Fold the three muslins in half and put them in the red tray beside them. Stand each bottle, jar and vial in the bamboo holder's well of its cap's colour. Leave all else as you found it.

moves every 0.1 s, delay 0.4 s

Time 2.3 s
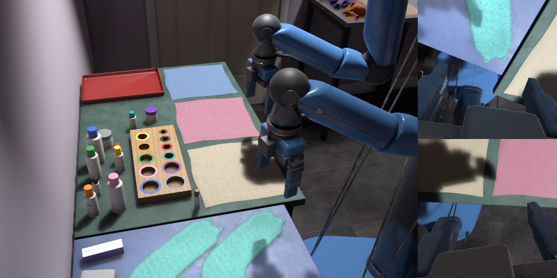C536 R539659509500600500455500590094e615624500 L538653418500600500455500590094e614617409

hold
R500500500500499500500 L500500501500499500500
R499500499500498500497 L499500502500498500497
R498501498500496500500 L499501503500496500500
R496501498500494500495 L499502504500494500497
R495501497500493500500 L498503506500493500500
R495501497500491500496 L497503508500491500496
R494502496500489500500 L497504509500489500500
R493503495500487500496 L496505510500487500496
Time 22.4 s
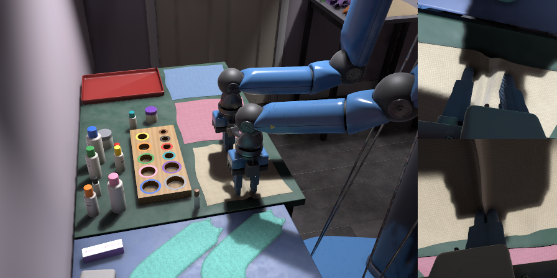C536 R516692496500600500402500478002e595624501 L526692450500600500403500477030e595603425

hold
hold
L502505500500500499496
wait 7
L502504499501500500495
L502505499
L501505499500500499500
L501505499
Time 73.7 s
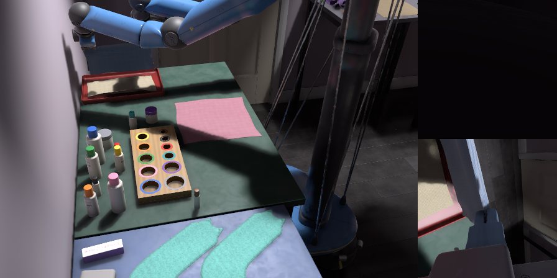C536 R438656614488587549480450584002e521621604 L392657603486577562482436575002e477618544

R500503499 L499501500
R500504499 L499503499500499501500
R500505498500500499500 L499505498
R501506497 L500506497
R501506496 L500506496
R501508495 L500507496
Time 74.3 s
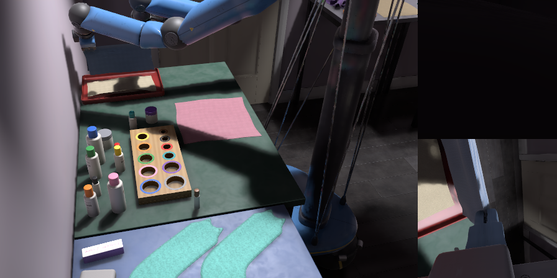C536 R438657614488587548479450584002e521621604 L392657603485576563481436574002e477618544

R502508494 L500508495
R502509493 L501509493
R503510491 L502509491
R503509490 L502509489
R503509489 L503509489
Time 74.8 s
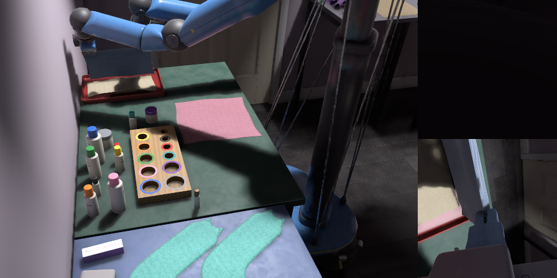C536 R438661612488587548479450584002e521621604 L392661601485577563482436574002e478619543

R504509489 L502508489
R504509489 L502509490
R503510490 L502509490
R503510490500501500500 L502509490
R503509490 L502509490
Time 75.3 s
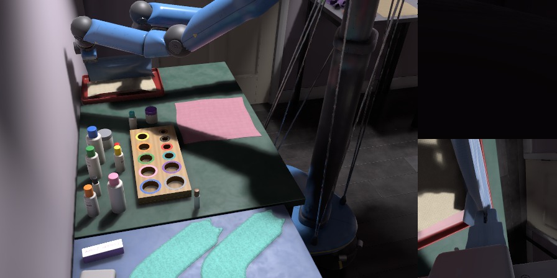C536 R439666607488587548479450584002e522622601 L393666596485577563482436574002e479622540

R503509490 L503509490
R503509490 L502509490
R503509490 L502509490
R503509490 L503509490
R504510490 L503509490
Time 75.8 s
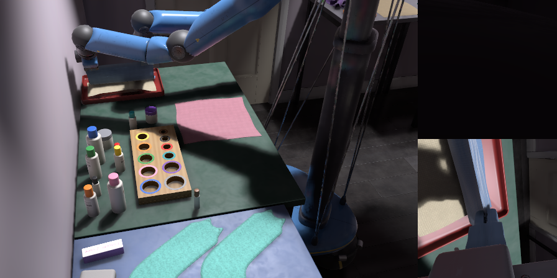C536 R440671601489587548480450584002e523621599 L394671591485577563481436574002e481626538

R504510490 L502509490
R503509490 L502509490
R503509490 L502509490
R503509490 L502509490
R503509490 L502509490
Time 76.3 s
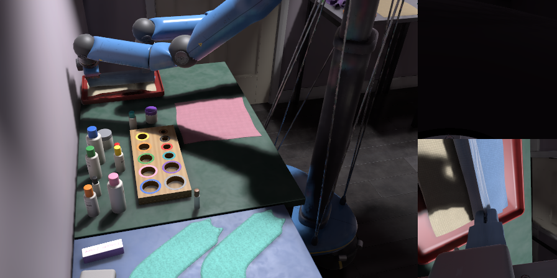C536 R442677596488587548480450584002e523621596 L396677585485576563482436574002e483628535

R503509491 L502509490
R503508492 L502509491
R503508492 L502508492
R503507493 L502506493
R502505494 L501505494
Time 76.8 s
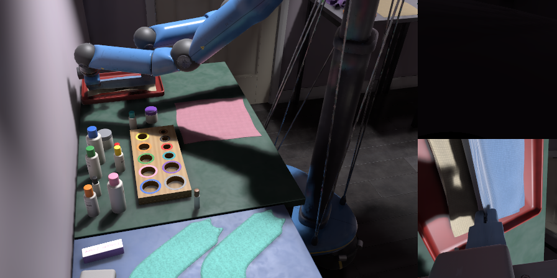C536 R443682591488587548480450584002e523618593 L397682580485577563482436574002e485630532

R502504495 L501504496
R502504496 L501503497
R501503497 L500502497
R501501498 L500502498
hold
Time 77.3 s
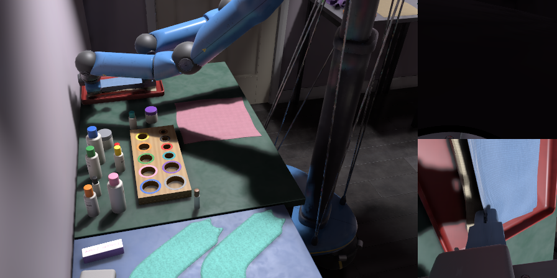C536 R444685587488587548480450584002e522615590 L398686576485577563482436574002e486632530

hold
hold
R501500500500500500512 L500499500500500500512
hold
hold
hold
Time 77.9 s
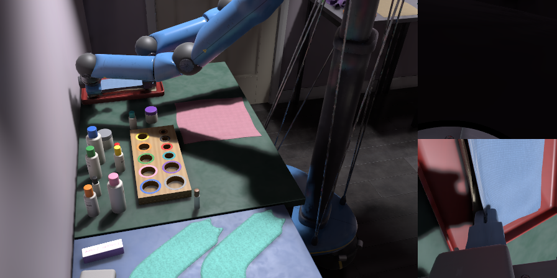C536 R444687586488587548480450584002e521613589 L398687575485577563482436574002e486632530

hold
hold
R500499499 L501499499
R500498497 L501498496
R501497494 L501497494
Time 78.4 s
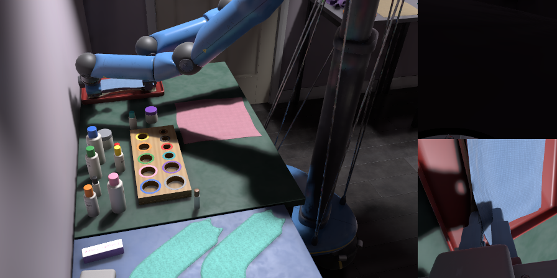C536 R445687586489587548480450584014e521614589 L398687575485577563482436574014e486632530

R503497492 L502497492
R503496491 L503496491
R503494491 L503494491
R502491492500500500506 L503492492500500500506
R502490492 L502490492
R502487493500500500516 L502487493500500500516
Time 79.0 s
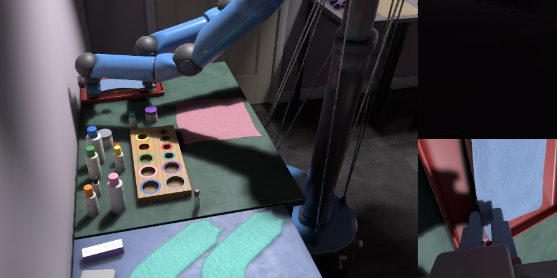C536 R445686583488587548480450584014e521613588 L398686572485577563482436574014e487633529

R502485494 L502485495
R502488497 L501488497
R501494499 L501494499
L500498500
hold
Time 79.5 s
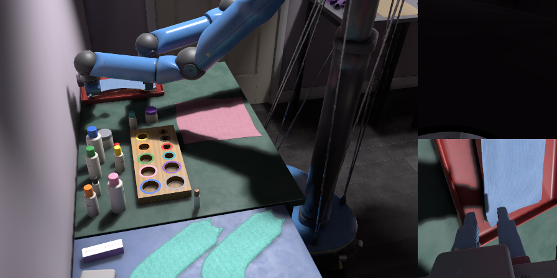C536 R446681579488587548480450584030e522613586 L400681568485577563481436574017e489635526

L500500500
hold
hold
R500498500 L501498500
R500493500e499492500 L500493500e500493500
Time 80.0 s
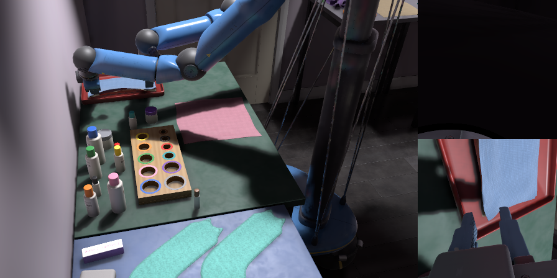C536 R446678578488587548480450584030e523614586 L400678567485577563481436574030e489635526

R500486500e499484500 L500487500e499485500
R500480500e500479500 L500480500e500480500
R501476500e501480500 L501475500e500479500
R501473500e501481500 L501472500e500479500
R501476500e501481500 L501476500e500479500
R500479500e500479500 L500480500e500479500
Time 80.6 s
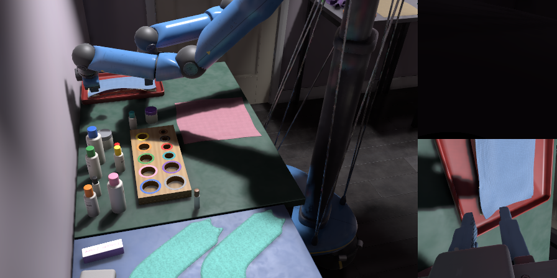C536 R446675578488587548480450584030e523611586 L400675567485576563482436574030e489632526

R500479500e500479500 L500479500e499479500
R500479500e500479500 L500479500e499479500
R500479500e500479500 L500479500e500479500
R501480501e500479500 L500480500e500479500
R501479501e500479500 L500478500e500479500
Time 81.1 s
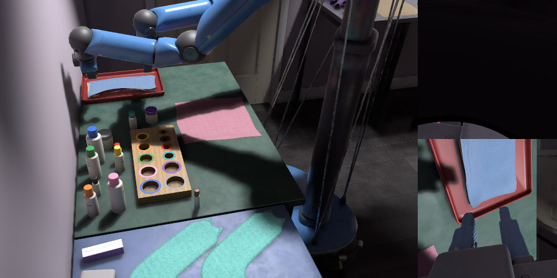C536 R446661578488587548480450584030e523600586 L400662567485577563482436574030e489620526

R500479500e500478500 L500479501e500479500
R500481500e499478499 L501481501e500479500
R500486500e499478499 L501486500e500480500
R500493500e499486499
L500499500
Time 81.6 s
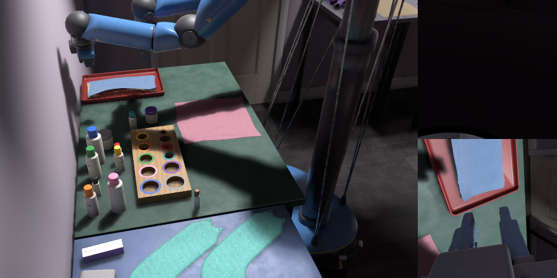C536 R446650578488587548480450584030e523588586 L400650567485576563482436574030e489608526

hold
hold
hold
R504500501499499500500 L504499499499500500500
R507501503499498499504 L509499498498499500504
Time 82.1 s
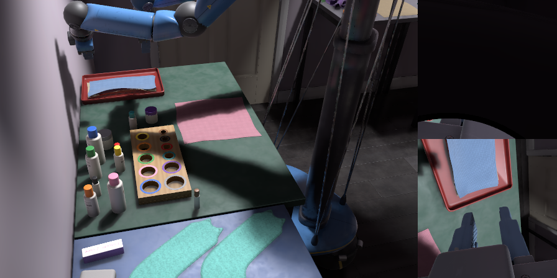C536 R446644578488587548480450584030e523580586 L400645567485577563482436574030e489601526

R512502506498497499500 L515500498497497499500
R515502507496496499507 L518501497495496498507
R520505510495495499500 L524503497493495498500
R523505511495494498505 L528503496492494498505
R528507513494492498500 L534504495491492497500
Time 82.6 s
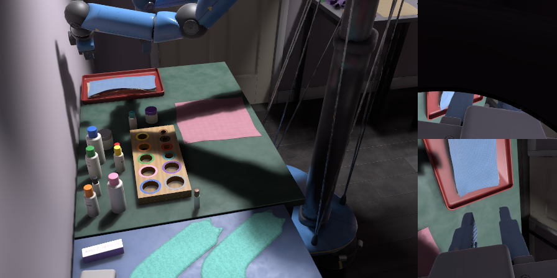C536 R448645578488587547478451584030e525584587 L402644567485577561481437575030e491603526

R530507514493491498504 L538505494490491496504
R532508515493491497500 L540506494490490495500
R531508514494490496503 L541506495490490495503
R530509513494489496500 L541507494491490495500
R528509512494489496500 L540508494492489495500
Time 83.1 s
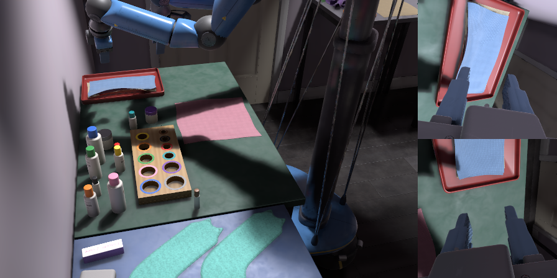C536 R459647584486592537467460586042e539602596 L415646564481585549470448580042e504612528

R528509511495489496500 L540508495492489495500
R527509510495489496500 L540508496493489494500
R525510509495488496500 L539509496494488494500
R524510509496488496500 L539509497495488495500
R524509508497488496500 L538510497495488495500
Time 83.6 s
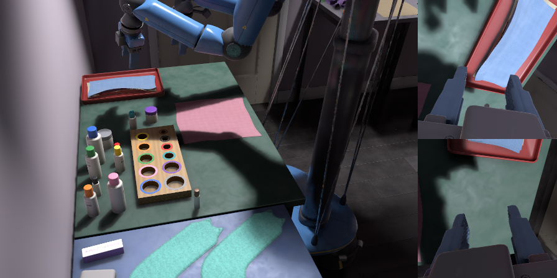C536 R476652591486596522449473582049e556615607 L438650561482594529450466580049e523620529

R523509508497487496500 L538510497495487495500
R522510507496487496500 L538511497496487495500
R522510507497487496500 L538511497496487495500
R521510507498486496500 L538512497497487494500
R520510507498486496500 L537512498497486495500
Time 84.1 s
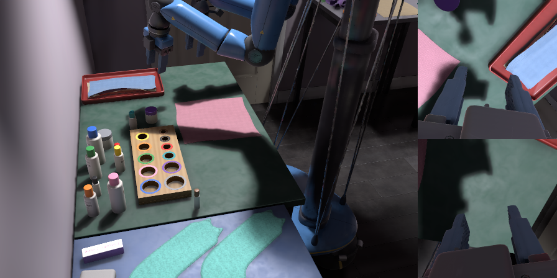C536 R490657596489599511430484569049e569621614 L459655559486598514430480569049e539624527

R519509506498486497500 L535512498498486495500
R517509505498487497500 L534512499498487496500
R514509504499488497500 L530511499499488496500
R512507503499489497500 L526510499499489497500
R510506502499491498500 L521508499499491498500
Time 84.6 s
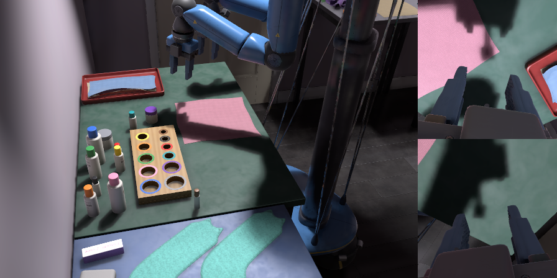C536 R501663600495600504413493549049e579623618 L480661557493600504414492550049e553624521

R507505502500493499500 L517507500500493498500
R505503502500495499500 L512505500500495498500
R504502501500496499500 L508503500500496499500
hold
hold
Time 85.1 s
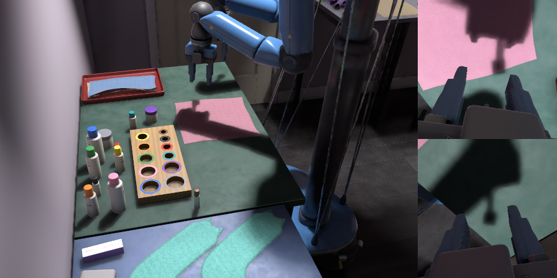C536 R509667602499600500404499529049e586624620 L496667556498600500404498530049e563623515

L500500500
hold
hold
hold
B501500504
B501500514
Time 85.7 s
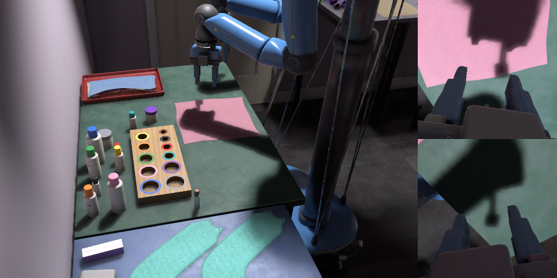C536 R511668602500600500403500523049e587624621 L499668556500600500403500524049e565623513

B500500529
B500500544
B500500556
B500500564
B500500569
B500500570
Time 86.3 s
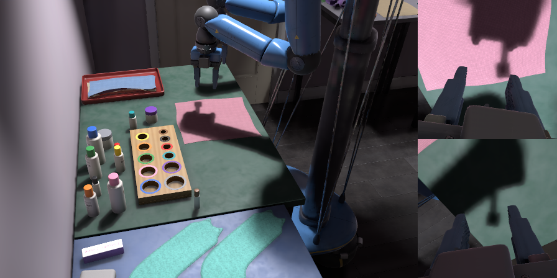C536 R508668598500600500402500517049e584624621 L500668551500600500402500518049e567623512

B500500567
B500500560
B500500551
B500500539
B500500524
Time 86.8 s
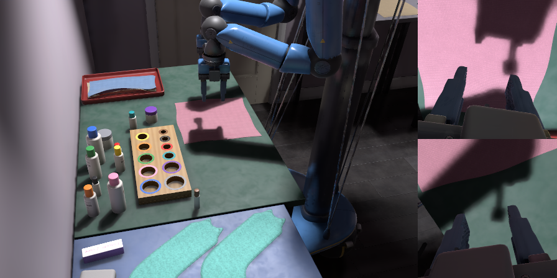C536 R502668576500600500400500492049e571624618 L506668529500600500400500493049e581623508

hold
hold
B500500500
R500503500 L500503500
R500508500 L500508500
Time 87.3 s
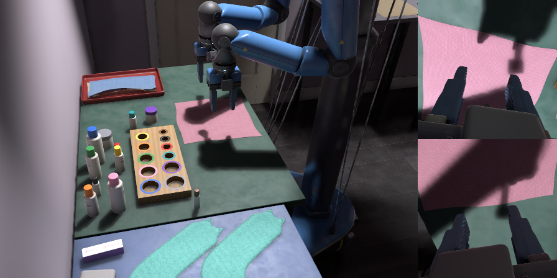C536 R502668563500600500403500477049e562624614 L512668517500600500403500478049e591623508

R501514500500501500500 L499514499500501500500
R501518500500502500500 L498518499500502500500
R501521500500502500500 L498520500
R500522500 L498521500500502500500
R501522500500502500500 L498522500
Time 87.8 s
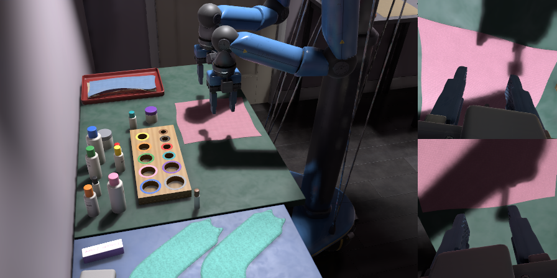C536 R502671563500600500403500477049e562624614 L512671517500600500402500478049e591622507

R501522500 L499522500500501500500
R501521500499501500500 L499521500500501500500
R501520501499502500500 L498519500500502500500
R501515501 L498515500
R500510500 L499510500
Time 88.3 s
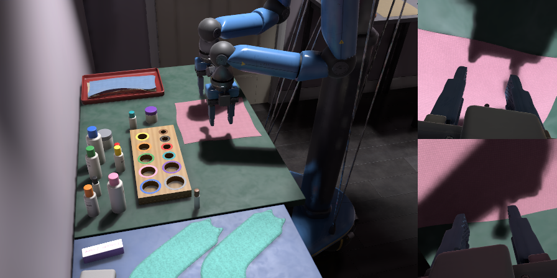C536 R502683563500600501402500481049e563624615 L511683517500600500402500481049e590623508

hold
R500501500
hold
hold
L500500500
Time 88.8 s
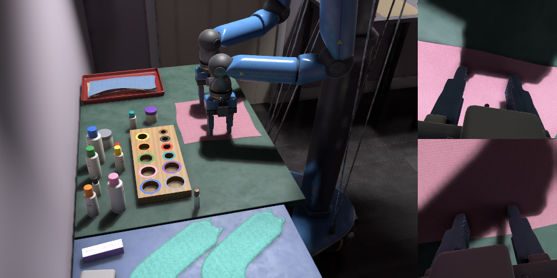C536 R502691563500600500401500483049e563624615 L510691517501600500401501483049e589623508

hold
L501501500
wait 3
R500501500 L500500500
R500503500 L500501500
R500504500 L500502500
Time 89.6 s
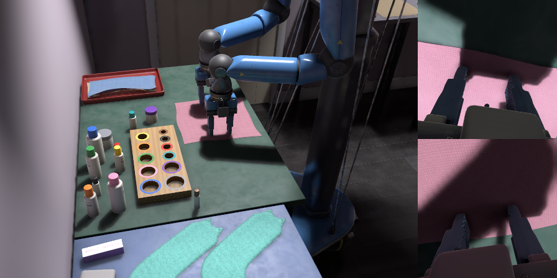C536 R502691563500600500401500483049e563624615 L511691517500600500401500483049e589623508

R500504500 L500502500
R500505500 L500502500
hold
R500504500 L500502500
L500503500500500500500
hold
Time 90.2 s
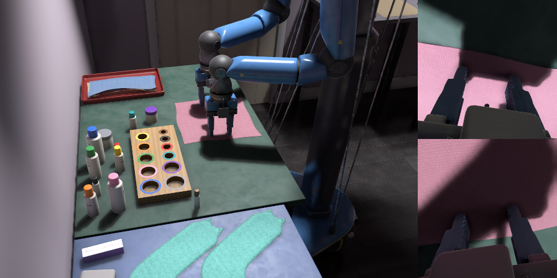C536 R502692563500600500401500483049e563624615 L511692517500600500401500483049e589623508

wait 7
R500505500500500500497 L500503500500500500497
hold
R500504500
hold
hold
hold
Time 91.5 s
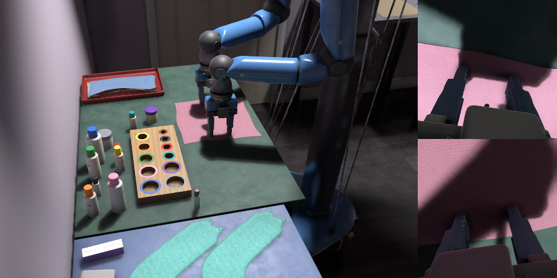C536 R502692563500600500401500483049e563624614 L511692517500600500401500483049e589623508

hold
hold
R500505500499500500495 L499503499500500500495
hold
R500504500500500500500
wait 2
L500503500
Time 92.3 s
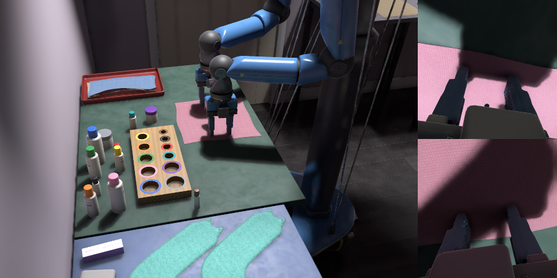C536 R502692563500600500401500483047e563624614 L511692517500600500401500483047e589623508

R500505500
hold
R499505500499500500495 L500503500500500500496
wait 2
R500504500500500500500 L499504499501500500497
hold
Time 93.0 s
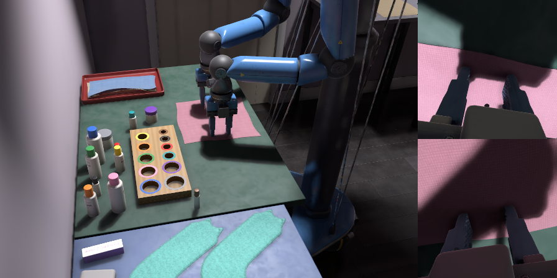C536 R503692563500600500401500483043e563624614 L511692517500600499401500483042e589623508

L499503499500500500500
R499500500 L499500500
hold
hold
L500500500500500500503
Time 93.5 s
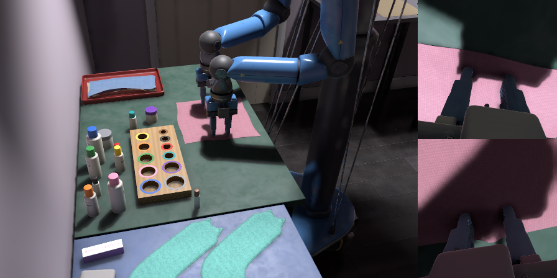C536 R503692563500600500401500483038e563624614 L511692517500600500401500483036e589623508

hold
hold
L500498499
L500496499501500500513
L500496500
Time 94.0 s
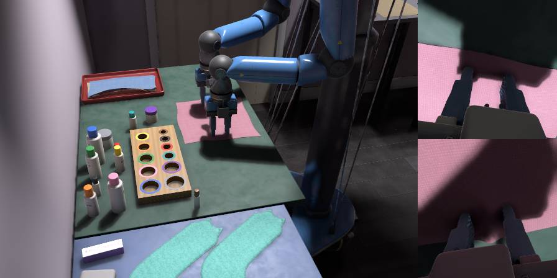C536 R502692563500600500401500483038e563624615 L511692517500600500401500483036e589623508

L499497500
L499498500
hold
hold
R500501500
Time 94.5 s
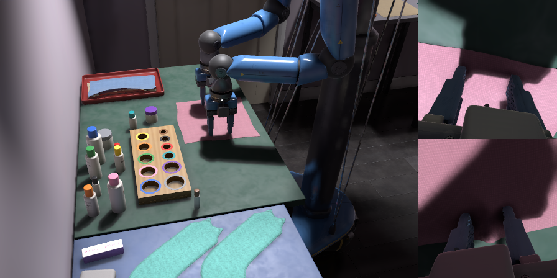C536 R502692563500600500401500483038e563624615 L511691516500600501401500483052e589623508

R500502500
R500504500
R500505500
hold
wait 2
R500504500
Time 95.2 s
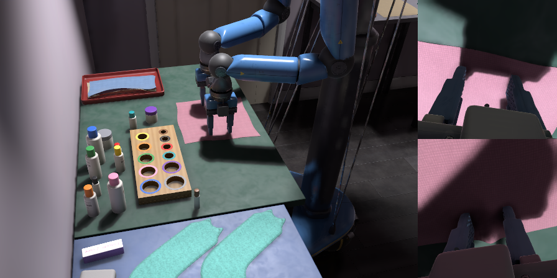C536 R502692563500600500401500483038e563624615 L510690516500600501401500483052e589623508

hold
hold
R500504500500500500496
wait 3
R500505500500500500495
hold
R500504500499500500496
hold
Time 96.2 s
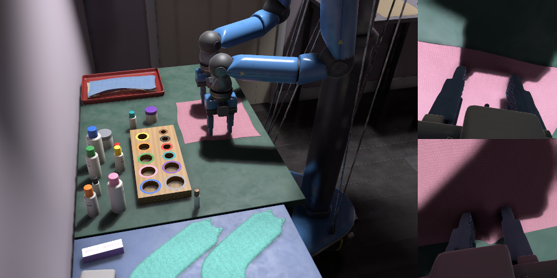C536 R502692563500600501401500483035e563624614 L510690516500600501401500483052e589623508

R500504500500500500495
hold
R500504500500500500495
hold
R500504500499500500495
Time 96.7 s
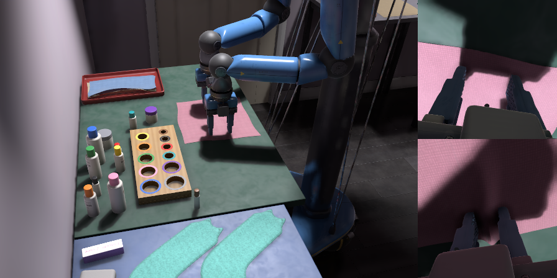C536 R502692563500600500401500483027e563624614 L511690516500600501401500483052e589623508

hold
R500504500500500500493
R500504500500499500493
R499503500500499500495
hold
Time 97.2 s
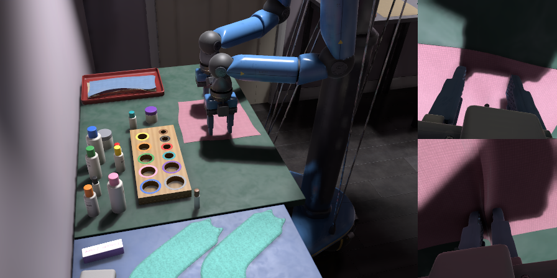C536 R502692563500600500401500484015e563624614 L511690516500600501401500483052e589623508

R500504500
hold
hold
hold
L499502501499500500500
